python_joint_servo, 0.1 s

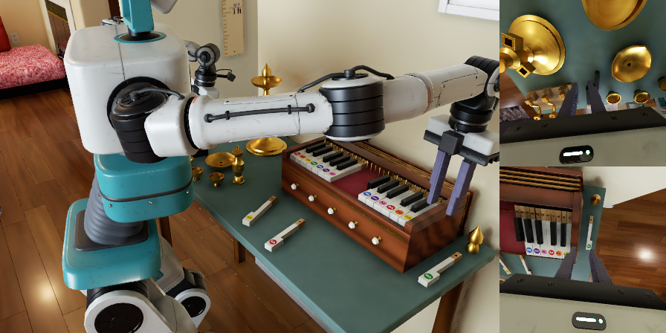R joints 101 30 -107 50 -74 91 3, 599 -302 171, -7 1 -100, 26 -96 -2, 34. L joints 99 99 -112 128 -96 90 -138, 237 425 70, -19 3 -98, 20 -98 -7, 24. Torso joints 327. Base. Camera 27 -876 658, 25 84 -48, 96 -29 -2
right.servo_j([1.757, 0.518, -1.865, 0.864, -1.291, 1.586, 0.049])
right.gripper.move(0.034)
left.servo_j([1.722, 1.726, -1.963, 2.242, -1.676, 1.575, -2.401])
left.gripper.move(0.024)
torso.move(0.327)
base.move(0.000, 0.000, 0.000)

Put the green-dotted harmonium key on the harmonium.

right.servo_j([1.751, 0.605, -1.863, 0.928, -1.300, 1.552, 0.017])
left.servo_j([1.722, 1.725, -1.963, 2.242, -1.676, 1.575, -2.401])
